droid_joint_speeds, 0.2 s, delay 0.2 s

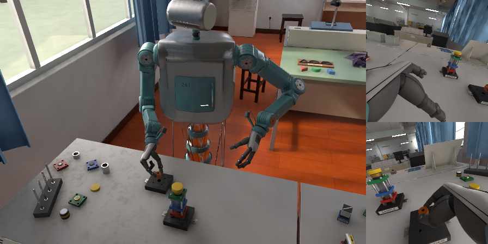R joints -3 10 -19 111 -14 -42 88, 480 -129 870, 51 59 -62, 76 -65 0, 10, tips 15 29 124, 15 63 125, 6 45 63. L joints -13 56 -13 126 35 -25 76, 401 212 935, 20 -76 -62, -97 -26 0, 96, tips 15 12 123, 21 -106 124, 4 -106 125. Torso joints 360. Base. Camera 1407 166 1770, -82 -15 -55, -16 99 -4

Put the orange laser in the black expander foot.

[0.02, 0.05, -0.05, -0.01, -0.03, -0.01, 0.09, 1.00, 0.000, 0.000, 0.000, 0.000, 0.000, 0.000, 0.000, 0.000, 0.000, 0.00, 0.00, 0.00, 0.00, 0.00, 0.00, 0.00, 0.00, 0.000, 0.000, 0.000, 0.000, 0.000, 0.000, 0.000, 0.000, 0.000, 0.002, 0.000, 0.000, 0.00]
